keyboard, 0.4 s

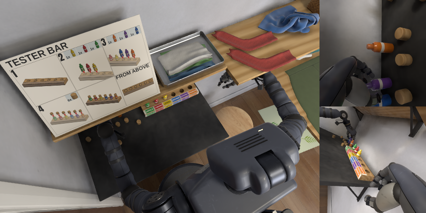R 356 1013 614, -51 85 -10, -86 -50 13, 10, tips 15 29 124, 15 65 125, 6 43 74, -10 40 66, -21 39 60. L -319 1036 423, -58 80 16, -27 0 -96, 22, tips 15 -21 124, 15 -73 126, 6 -44 74, -10 -40 66, -22 -39 59. Base. Camera 1085, 0 90 43, 100 0 0

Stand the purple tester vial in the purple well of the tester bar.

L> x8 thumb 1 -4 0 index 0 7 0
